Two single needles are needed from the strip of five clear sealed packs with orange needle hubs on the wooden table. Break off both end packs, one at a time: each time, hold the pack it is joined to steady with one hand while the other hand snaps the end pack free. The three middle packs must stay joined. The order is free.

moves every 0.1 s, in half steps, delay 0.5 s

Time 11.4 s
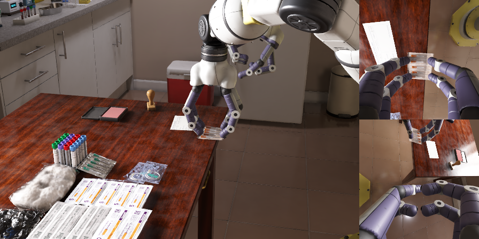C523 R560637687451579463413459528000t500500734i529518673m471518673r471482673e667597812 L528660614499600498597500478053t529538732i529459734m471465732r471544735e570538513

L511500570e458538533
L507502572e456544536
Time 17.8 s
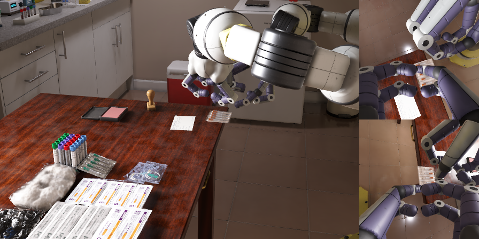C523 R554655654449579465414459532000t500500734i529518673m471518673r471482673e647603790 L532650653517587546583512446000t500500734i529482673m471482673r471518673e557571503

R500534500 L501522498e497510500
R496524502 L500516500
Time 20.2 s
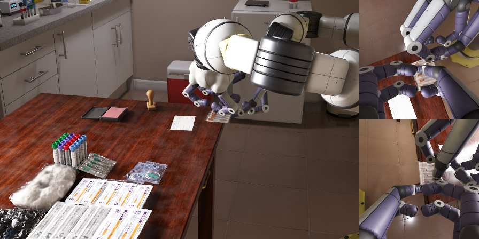C523 R550666656449579464414459531000t500500735i529518673m471518673r471482673e646610790 L533659652516587546583513446000t500498734i529482673m471482673r471518673e556575502

Lt500512506
hold
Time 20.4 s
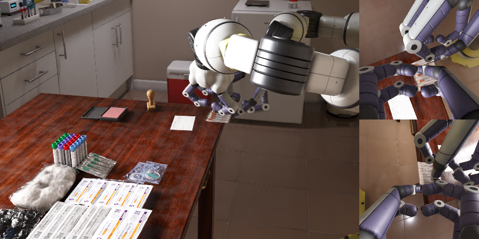C523 R550664656449579464414459531000t500500735i529518673m471518673r471482673e647609790 L533659653516587546583513446000t500498734i529482673m471482673r471518673e556575502

Lt500513506
R497502500
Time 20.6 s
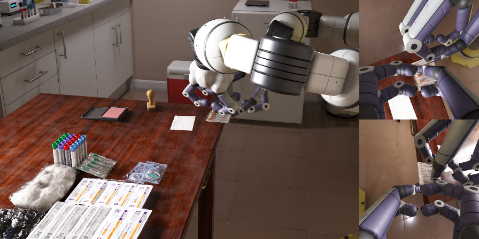C523 R550664656449579464414459531000t500500735i529518673m471518673r471482673e646609790 L533659653516587546583513446000t500499734i529482673m471482673r471518673e556575502

L502524501
hold
Lt499514505
hold
R498500509
R498500522 L503524500t499514506
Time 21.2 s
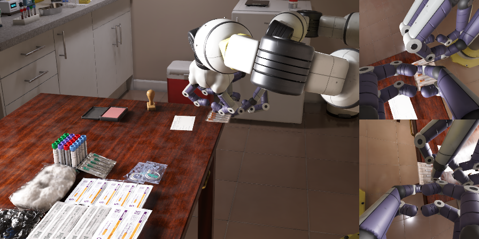C523 R550664656449579464414459531000t500500735i529518673m471518673r471482673e646609790 L533659653516587546583513446000t500499734i529482673m471482673r471518673e556575502

R500500528e514496518
R500502526e514496518
R499502520
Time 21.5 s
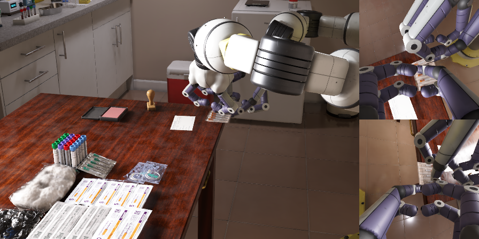C523 R550665656449579464414459531000t500500735i529518673m471518673r471482673e646610790 L532659653516587547583513446000t500499734i529482673m471482673r471518673e556575502

R499504514
R499510507 Lt499515506
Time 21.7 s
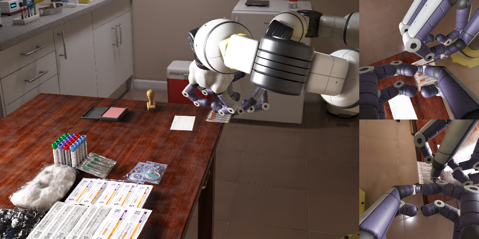C523 R550664658449579465414459531000t500500735i529518673m471518673r471482673e647609791 L532659653516587547583513446000t500499734i529482673m471482673r471518673e556575502

R499520502
R500524500 L500516500
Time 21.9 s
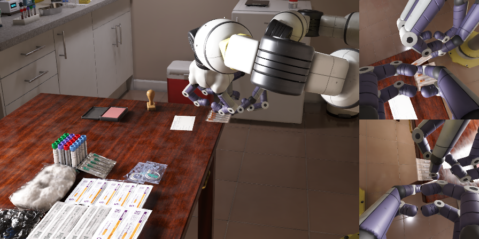C523 R550664660449578464414459531000t500500735i529518673m471518673r471482673e648609793 L533659653516587547583513446000t500499734i529482673m471482673r471518673e556575502

R502520501 L498502503
R515512497 L497490498
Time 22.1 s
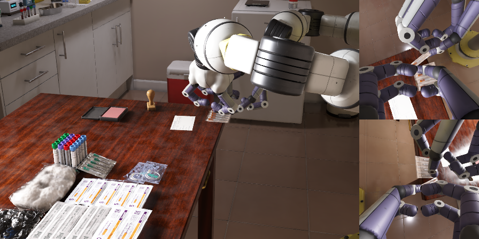C523 R550664662449578464414459532000t500500735i529518673m471518673r471482673e650609794 L532659653516587547583513446000t500499734i529482673m471482673r471518673e556575502

R536502490 L501480486
R537486489 L504472462t500507502
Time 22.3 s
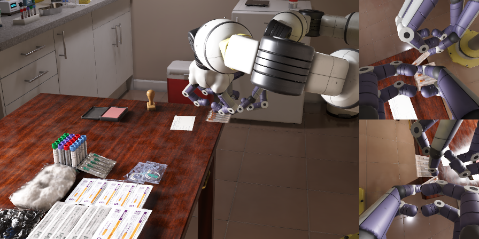C523 R550666663449579464414459531000t500500735i529518673m471518673r471482673e650610795 L532659653516587547583513446000t500499734i529482673m471482673r471518673e556575502

R523468493 L506468438t501491497
R504456498501496496500 L514478434502496501500t501487495
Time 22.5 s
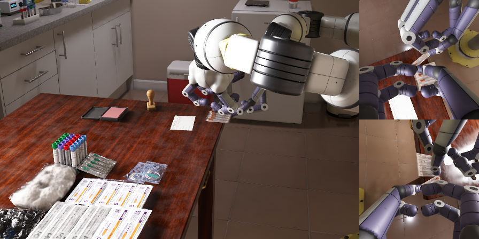C523 R550669663449579464414459531000t500500735i529518673m471518673r471482673e650612795 L532658653516587546583513446000t500502736i529482673m471482673r471518673e556575502

R492450497501488488500 L525490446502490504500t501489495
R477450497501480483500 L534498463504484508500t500495498
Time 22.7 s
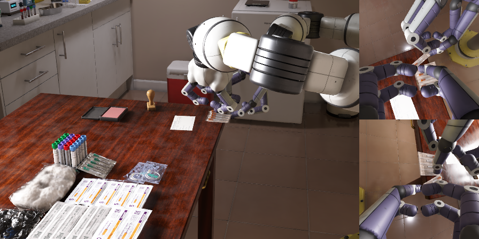C523 R552669662449579464414459531000t500500735i529518673m471518673r471482673e651612796 L532657652517587546583512446004t499511739i529482673m471482673r471518673e556575502

R461452495499474479500 L540502473506476512500t500498499
R449458487499472476500 L540506478507472513500
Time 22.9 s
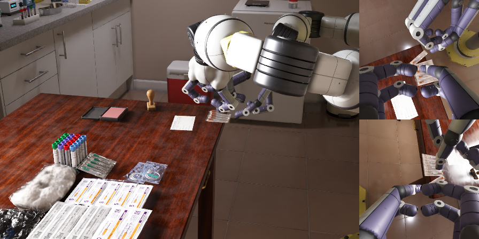C523 R556666661449578464415458532000t500500735i529518673m471518673r471482673e651610797 L533653646516587546583513446004t500512739i529482673m471482673r471518673e560575496

R438464484499472476500 L540510481507472513500m500501500
R433470478499472479500 L543516481509472515500
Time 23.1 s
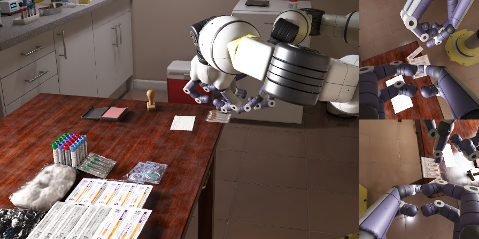C523 R556662661451579464414460530000t500500735i529518673m471518673r471482673e651608796 L534652640515587548584514448000t500503736i529482673m471482673r471518673e562577492

R437480473501472480500 L543522481509472515500
R444492468501480486500 L533518488508478509500
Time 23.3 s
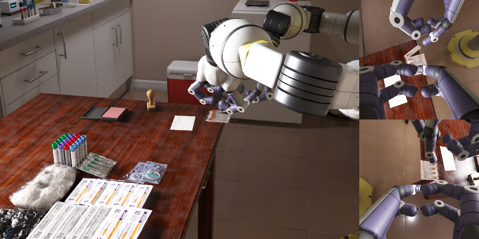C523 R554657660459582460409466522000t500500735i529518673m471518673r471482673e650605794 L537652637507586550587518455000t500501735i529482673m471482673r471518673e567580485

R451502462 L515510494505490504500
R455510460502502501500
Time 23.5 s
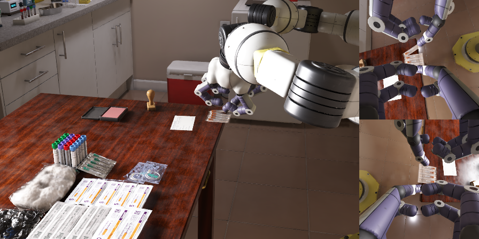C523 R549653659472585455404475512000t500500735i529518673m471518673r471482673e646604789 L541652635497585552591525466000t500500735i529482673m471482673r471518673e571583478

R456516455
R466516463
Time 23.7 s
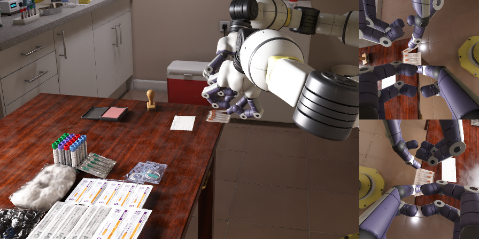C523 R542649656488587452401485498000t500500735i529518673m471518673r471482673e637604773 L546655633483582554592532479000t500500735i529482673m471482673r471518673e577590471

R484510482 L500500500501502498500
hold
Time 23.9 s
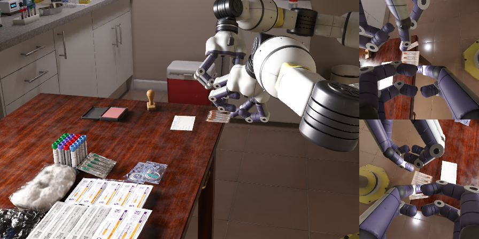C523 R537649652494587451401490493000t500500735i529518673m471518673r471482673e633603763 L548656632478581555592535485000t500500735i529482673m471483673r471518673e579592469

hold
hold
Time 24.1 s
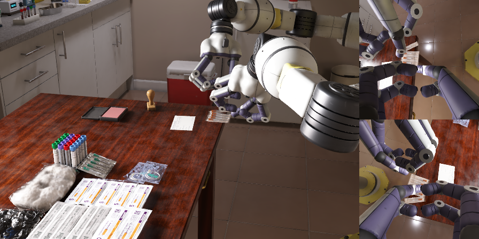C523 R532650647495587451401490494000t500500735i529518673m471518673r471482673e630603756 L548656632479581555592535484000t500500735i529482673m471483673r471518673e579592469

hold
R500516500 L502522501
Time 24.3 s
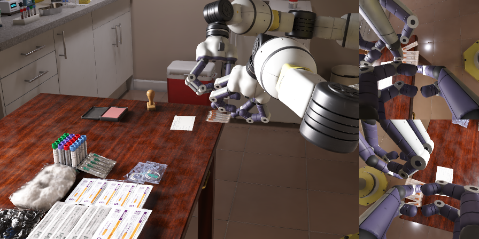C523 R530651645495587451401490494000t500500735i529518673m471518673r471482673e629603753 L548656632479581555593534484000t500500735i529482673m471483673r471518673e579592469

R500532500 L503542500e497518500
R500538500 L501550498
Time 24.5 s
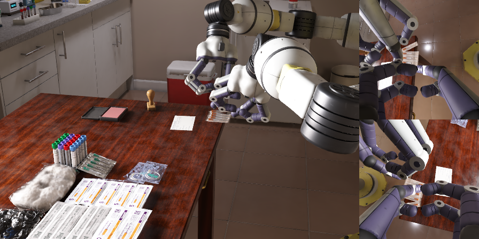C523 R530651645493587452401489495000t500500735i529518673m471518673r471482673e629603753 L548656632480581555593534484000t500500735i529482673m471483673r471518673e579593469

R499528502 L500542497
R502520501 L500532500
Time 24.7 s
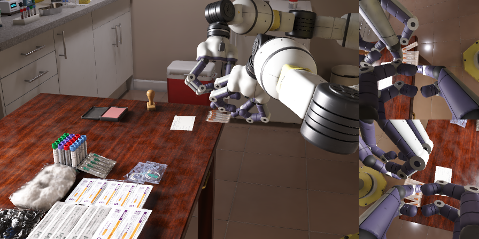C523 R530651645492587452401488495000t500500735i529518673m471518673r471482673e629603754 L548656632480581555593534484000t500500735i529482673m471483673r471518673e579593469

R500520500 L499530502
R501518498 L493520502
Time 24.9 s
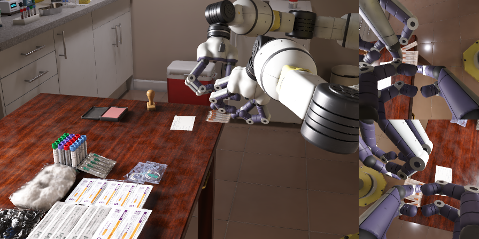C523 R530654645492587452401488495000t500500735i529518673m471518673r471482673e629605754 L548660632480581555593534484000t500500735i529482673m471483673r471518673e578594469

R501518498 L489510501
R498520499t499498501 L479506504
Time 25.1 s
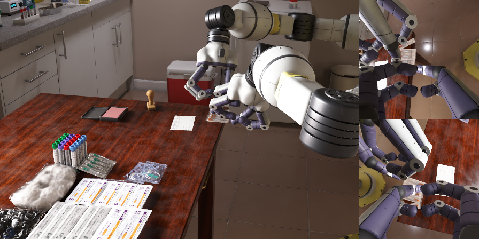C523 R530657645492587452401488495000t500500735i529518673m471518673r471482673e630607755 L548664632480581555593534484000t500500735i529482673m471483673r471518673e578596468

R498520499t499496502 L477504507
Rt499495502 L483502505
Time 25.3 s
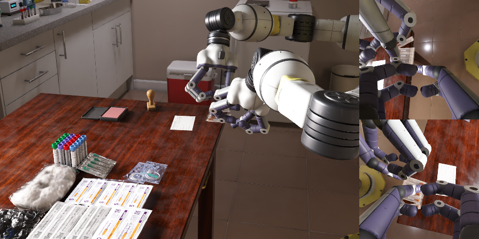C523 R530659645492587452401488495000t500501734i529518673m471518673r471482673e630607755 L548667632480581555593534484000t500500735i529482673m471483673r471518673e578596468

Rt499494503
Rt499493504
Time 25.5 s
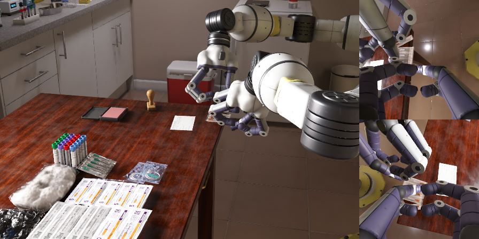C523 R531659645492587452401488495000t501503733i529518673m471518673r471482673e630608756 L547669633480581555593534484000t500500735i529482673m471483673r471518673e578596469

Rt499492504
Rt499491504
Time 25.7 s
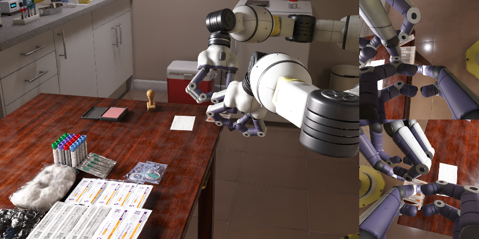C523 R531659645492587451401488495000t501504733i529518673m471518673r471482673e630608756 L545669633480581555593534484000t500500735i529482673m471483673r471518673e577596469

Rt499490504 L498496499
Rt498489505 L498492499
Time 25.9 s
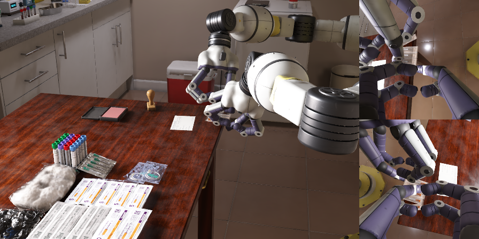C523 R531660645492587451401488495000t501504732i529518673m471518673r471482673e630608756 L544669633480581555593534484000t500500735i529482673m471483673r471518673e577595470

Rt498489505 L499488502
Rt498488505 L499488502
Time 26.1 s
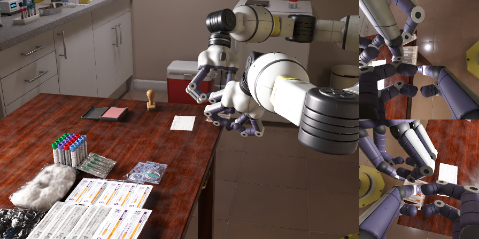C523 R531659645492587451401488495000t501504733i529518673m471518673r471482673e630608756 L544669633480581555593534484000t500500735i529482673m471483673r471518673e577595470

Rt498487505 L499488502
L500488500
Rt499487505 L498488499
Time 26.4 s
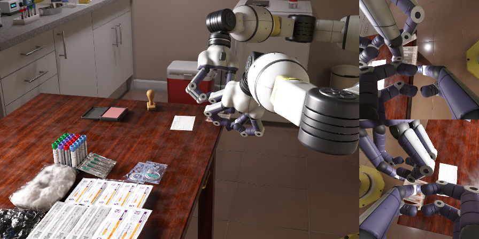C523 R531659645492587451401488495000t501504733i529518673m471518673r471482673e630608756 L544669633480581555593534484000t500500735i529482673m471483673r471518673e577595470

Rt499486506 L498490499
hold
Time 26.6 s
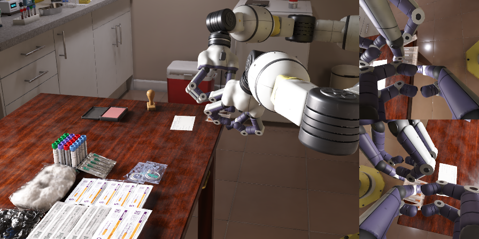C523 R531659645492587451401488495000t500503733i529518673m471518673r471482673e630608756 L544667633480581555593534484000t500501735i529482673m471483673r471518673e577595470

hold
Rt498485506
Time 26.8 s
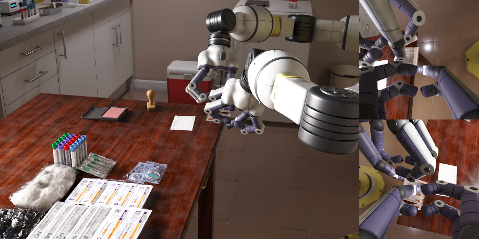C523 R531659645491587451401487495000t500503733i529518673m471518673r471482673e630608756 L544666633480581555593534484000t500500735i529482673m471483673r471518673e577594470

R501522498501500498500
Rt498484506 L499500502
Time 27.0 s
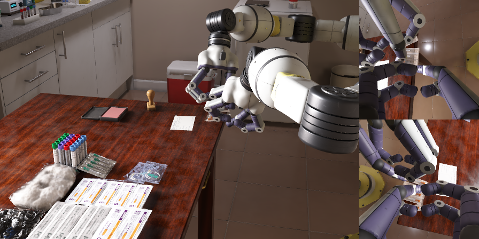C523 R531659645491587451401487495000t500502733i529518673m471518673r471482673e630608756 L544665633480581555592534484000t500500735i529482673m471483673r471518673e577594470

hold
Rt498483506
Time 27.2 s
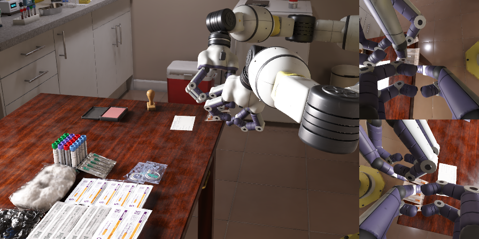C523 R530659645491587451401487495000t500502734i529518673m471518673r471482673e630608756 L544664633480581555593534484000t500500735i529482673m471483673r471518673e577594470

hold
hold
